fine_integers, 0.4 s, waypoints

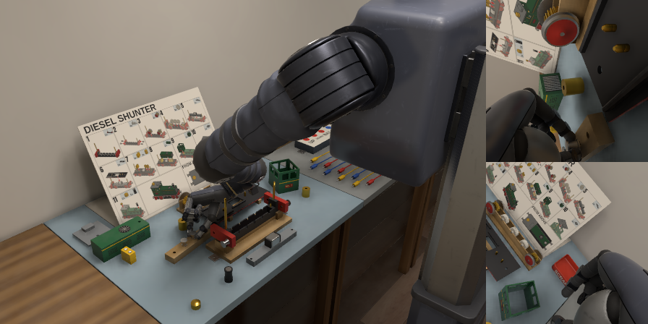R 439 -300 261, 0 0 -100, 94 35 0, 13, tips 15 27 124, 15 67 126, 7 44 74, -10 40 66, -21 39 59. L 487 111 32, -22 71 -67, -96 -29 0, 2, tips 15 -33 124, 16 -57 126, 6 -43 71, -10 -41 63, -21 -39 57. Base. Camera -257 766 774, 58 -66 -48, -75 -66 0
43878,-30021,26059,-17943,-25756,-42,1345,1464,2689,12420,1519,6702,12594,653,4367,7403,-971,3996,6597,-2149,3903,5929,48650,11084,3236,-20063,14923,8919,172,1507,-3331,12450,1612,-5658,12631,612,-4347,7109,-978,-4058,6279,-2109,-3930,5673,0,0,0

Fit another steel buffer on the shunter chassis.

43878,-30025,26059,-17941,-25753,-40,1294,1475,2682,12422,1505,6679,12588,616,4320,7374,-973,4000,6599,-2132,3900,5939,48618,11102,3479,-20063,14923,8921,0,1512,-3916,12330,1710,-5002,12463,612,-4350,6876,-983,-4065,6173,-2135,-4030,5517,0,0,-3
